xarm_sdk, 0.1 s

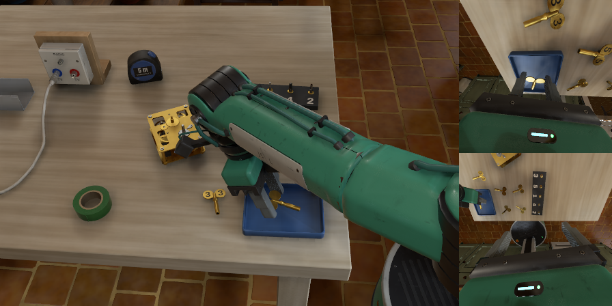R 539 -212 1158, 0 0 -100, 0 -100 0, 110. L 615 54 895, -32 14 -94, -38 -92 -1, 38. Camera 687 506 1507, -1 -68 -74, -100 8 -5
right.set_servo_cartesian([538.8, -212.5, 1158.1, -179.9, 0.1, -0.1])
right.set_gripper_position(850)
left.set_servo_cartesian([614.6, 53.7, 895.5, -179.6, 20.3, -22.5])
left.set_gripper_position(297)

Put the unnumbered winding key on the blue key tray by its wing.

right.set_servo_cartesian([538.9, -212.2, 1158.0, -180.0, 0.1, -0.1])
left.set_servo_cartesian([614.1, 54.0, 891.4, -179.6, 20.3, -22.5])
left.set_gripper_position(3)
